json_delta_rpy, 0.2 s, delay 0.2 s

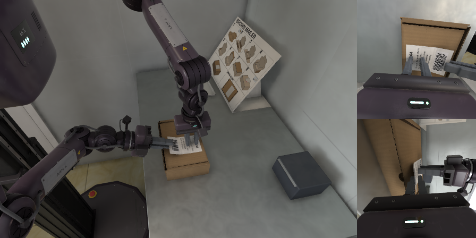R 390 -18 884, 94 -2 -35, 35 -1 94, 8. L 473 -18 877, 0 0 -100, -100 1 0, 19. Base. Camera 353 -466 1456, 12 70 -71, 98 -19 -2

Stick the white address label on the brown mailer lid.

{"right": {"position": {"x": -19.7, "y": -1.7, "z": 9.1}, "rotation": {"roll": 0.1, "pitch": -0.2, "yaw": 0.0}, "grip": 0.08}, "left": {"position": {"x": -0.6, "y": -0.4, "z": 7.6}}}
